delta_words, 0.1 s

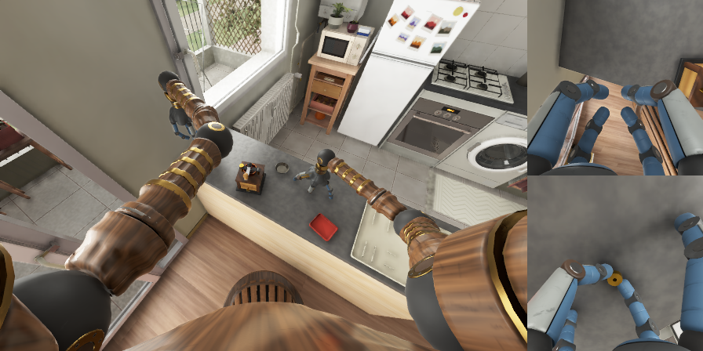R 291 947 552, -1 100 0, 53 0 85, 17, tips 0 -19 178, 116 0 177, 0 18 179, -116 0 177. L -379 684 725, 0 100 0, 84 0 55, 33, tips 0 26 179, 27 0 179, 0 -27 179, -27 0 179. Base. Camera 1865, 0 83 56, 100 0 0

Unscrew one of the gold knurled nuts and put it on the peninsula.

R right 0 open 3t500498500i500500500m500502500r500500500 L right 0 open 1t500500500i500500500m500499500r500500500 B500500500
